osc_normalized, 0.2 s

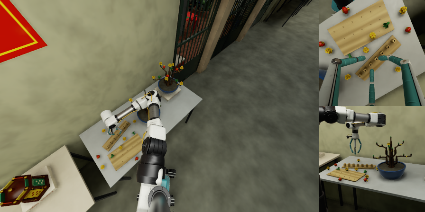R 423 -400 193, 4 8 -100, 98 -20 3, 48, tips 0 -30 200, 26 15 199, -26 15 200. Base. Head -83 58. Camera -19 -81 1254, 6 -52 -85, -99 -12 0

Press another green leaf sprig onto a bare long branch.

[0.053, 0.265, -0.188, 0.036, 0.017, -0.372, 0.46, 0.000, 0.000, 0.000, 0.000, 0.000, 0.000, 0.000, 0.000, 0.000, 0.000, 0.000, 0.000, 0.000, 0.000]
